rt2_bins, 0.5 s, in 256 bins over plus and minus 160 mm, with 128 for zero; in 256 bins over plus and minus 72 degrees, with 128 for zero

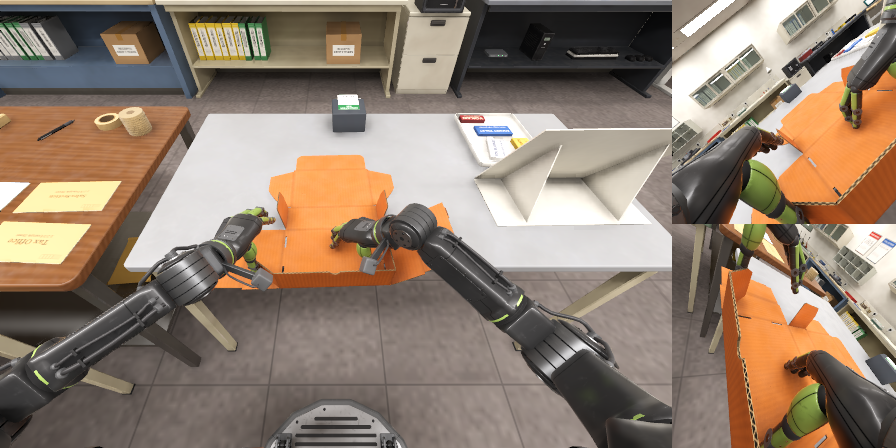R 471 -38 794, 4 3 -100, 65 76 4, 96, tips 15 -13 123, 21 104 125, 4 106 125, -12 107 121, -28 104 102. L 464 165 857, 37 -9 -92, -90 20 -38, 96, tips 15 13 123, 21 -106 124, 4 -106 126, -13 -107 122, -27 -103 103. Base. Head 0 50. Camera 96 1 1364, 64 0 -77, 0 -100 0

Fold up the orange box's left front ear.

0 128 128 128 128 128 128 20 128 129 128 128 128 128 128 128 128 128 128 128 128 128 128 141 84 134 128 128 128 0 129 127 128 128 128 128 128 128 128 128 128 128 128 128 128 128 128 128 128 128
